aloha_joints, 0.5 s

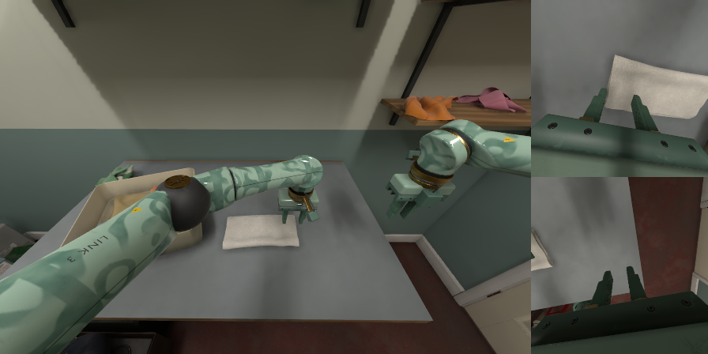R joints 120 65 -119 107 -112 95 11, 453 -355 179, 0 0 -100, -1 -100 0, 26. L joints 86 -13 -95 50 111 -100 96, 511 -89 74, 2 5 -100, -1 100 5, 44. Torso joints 332. Base. Head 0 40. Camera 153 0 558, 77 0 -64, 0 -100 0
[1.494, -0.229, -1.655, 0.869, 1.940, -1.748, 1.674, 0.40, 2.088, 1.126, -2.081, 1.867, -1.951, 1.649, 0.198, 0.23, 0.332, 0.000, 0.000, 0.000, 0.001, 0.698]

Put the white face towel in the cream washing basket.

[1.393, -0.322, -1.676, 0.664, 1.833, -1.650, 1.535, 0.40, 2.088, 1.126, -2.081, 1.866, -1.951, 1.650, 0.198, 0.23, 0.332, 0.000, 0.000, 0.000, 0.001, 0.698]
